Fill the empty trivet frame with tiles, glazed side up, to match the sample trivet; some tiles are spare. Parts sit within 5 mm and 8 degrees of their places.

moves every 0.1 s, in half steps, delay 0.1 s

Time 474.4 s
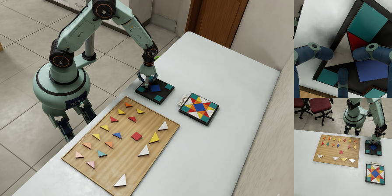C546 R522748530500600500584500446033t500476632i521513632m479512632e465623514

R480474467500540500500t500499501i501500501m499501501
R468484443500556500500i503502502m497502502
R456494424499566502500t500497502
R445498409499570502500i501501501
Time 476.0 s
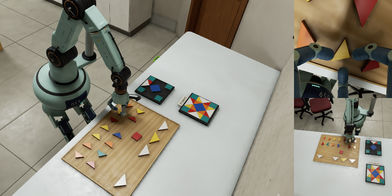C546 R487748471500600501438500421032t500476633i521512633m480512632e443614492

R500500500498500499500
R500500500
hold
R500502500t500501499
R499510502t500503499i497498499m503498499
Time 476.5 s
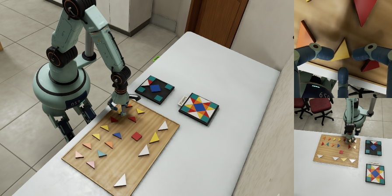C546 R487748471500600500438500421032t500476633i521512633m480512632e443614493

R497520501t500502500i498499500m502499500
R498522499t500502499i497498499m503498499
R500518500t500499500i500500501m499500500
R500510500t500500501m500500501
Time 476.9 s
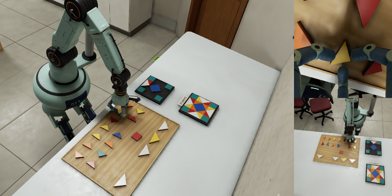C546 R487752471500600500438500421027t500479632i518511632m482511632e446616491

Rt500500501
hold
hold
Rt500505500i495497500m504497500
hold
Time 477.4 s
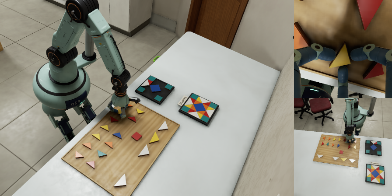C546 R487753471500600500438500421027t500478633i519511633m482511633e447616491

Rt500501499i499499499m501499499
Rt500502498i497498497m504498497
Rt500505497i493496495m507496495
Rt500507497i491495495m509495495
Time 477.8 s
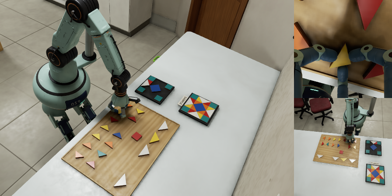C546 R487753471500600500438500421021t500482632i516509632m484509632e447616491

Rt500506497
hold
Rm507496495
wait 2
R500488500
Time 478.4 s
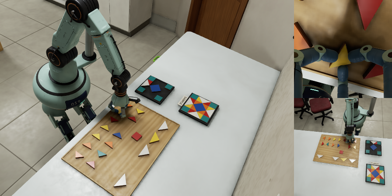C546 R487753471500600500438500421019t500483632i515509632m485508632e446616491

R501476503
R508472512500492500500
R516472525500482500500
R527476540500472500500
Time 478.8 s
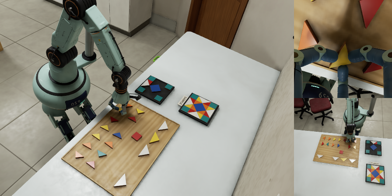C546 R488748473500600500442500419019t500483632i515509632m485509632e444614493

R538480557502466501500
R550490572502464501500
R555498585500464500500
R558500590500464500500
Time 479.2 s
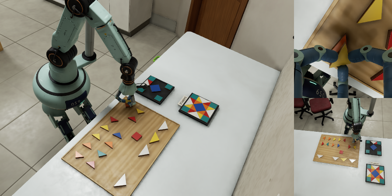C546 R497745486500600499464499407019t500483632i515509632m485509632e445613497

R560500591503464499500
R560502591503464499500
R557502588503464499500
R551502579502464501500
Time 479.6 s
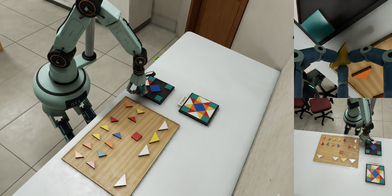C546 R509745506500600499490499400019t500483632i515509632m485509632e453616503

R545504568502466501500
R537508555503468499500
R526514540503472499500
R514514525501480498500
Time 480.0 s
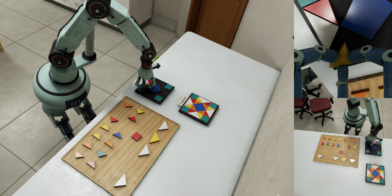C546 R518746520499600500515500401019t500483632i515509632m485509632e460620509

R510512514501488498500
Ri493494494m507495495
hold
hold
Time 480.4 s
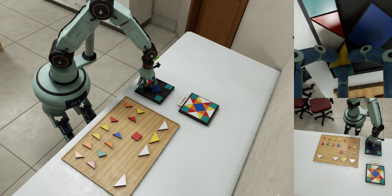C546 R520748523500600500523500403019t500483632i515509632m485508632e463622511

R501502498497502501500
R501506496493502502500
R501508498
R500510500
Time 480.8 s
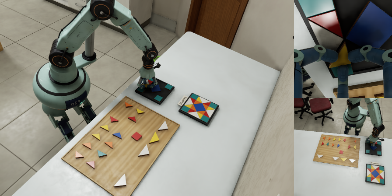C546 R520749522499600497522497403019t500483632i515509632m485508632e464622511

R497508501
R497506501
hold
hold
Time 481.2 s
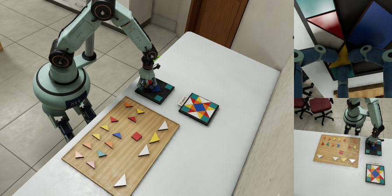C546 R520750522499600497522497403019t500483632i515509632m485508632e465623512

hold
Rt500503498i496497497m503497498
Rt500500499i499500500m501500500
Rt500498500i502501500m498501500
Rt500497500i503502500m497502500
hold
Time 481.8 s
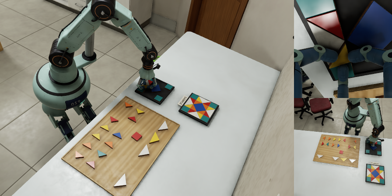C546 R520750522499600497522497403019t500482632i515509632m485509632e465623512

Rt500498500i502501500
Rm499501500
Ri501500500
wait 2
R500486500t500497500i503501500m497501500
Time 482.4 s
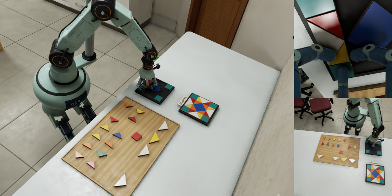C546 R520750522499600497522497403026t500479632i518511632m482511632e465623512

R499474497
R489470485500492500500i502501500
R479474466499484502500
R464484442501476503500
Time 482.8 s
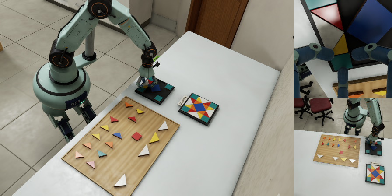C546 R518745520499600497526497404032t500476632i521512632m479512632e461621511

R451494421502472501500
R440500405502470501500
R433500395499470502500
R432500393499472502500
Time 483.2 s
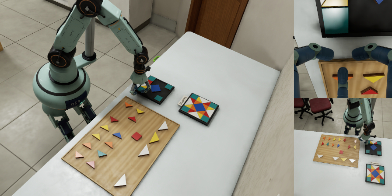C546 R507744502499600498546498411032t500476632i521512632m479512632e453616504

R430500392499472502500
R432500393499470502500
R432498393499470502500
R430498390499470502500
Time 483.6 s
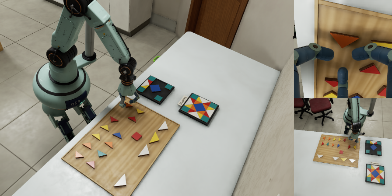C546 R492744479500600498564499424032t500476632i521512632m479512632e444613497

R430500390499472502500
R430500390499472502500
R432500391499470502500
R430500390499470502500
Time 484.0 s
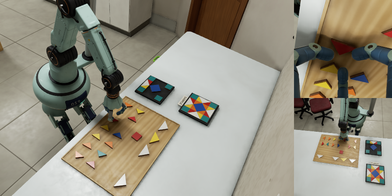C546 R477744455500600499580499439032t500476632i521512632m479512632e438612491

R430502392499472502500
R430500390499470502500
R430502390499470502500
R431506388500470500500
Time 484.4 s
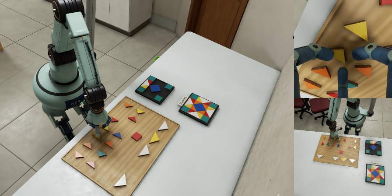C546 R462744432500600499591500459032t500476632i521512632m479512632e435615482

R432512393500470500500
R440514405499472502500
R451514420499472502500
R463516439499476502500
